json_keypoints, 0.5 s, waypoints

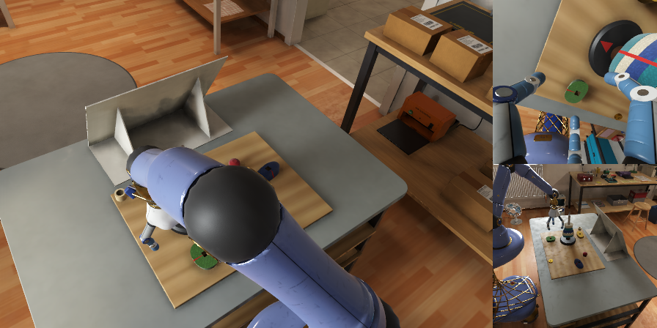R 479 -14 112, -5 -14 -99, -30 -94 14, 100, tips 0 -58 147, 50 29 147, -50 29 147. Base. Camera 115 278 861, 37 -56 -74, -79 -61 6
{"arm": {"points": [484.7, 2.2, 230.9, 497.1, 42.7, 103.5, 460.8, -70.7, 120.8], "thumb": [0.0, -58.3, 146.7], "index": [50.4, 29.0, 146.6], "middle": [-50.2, 29.0, 146.6]}, "base": [0.0, 0.0, 0.000]}

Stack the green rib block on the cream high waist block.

{"arm": {"points": [431.2, -18.3, 175.3, 447.9, 39.5, 55.2, 414.1, -76.4, 55.4], "thumb": [0.0, -58.4, 146.7], "index": [50.8, 29.2, 146.6], "middle": [-50.1, 29.5, 146.6]}, "base": [0.1, 0.2, 0.000]}
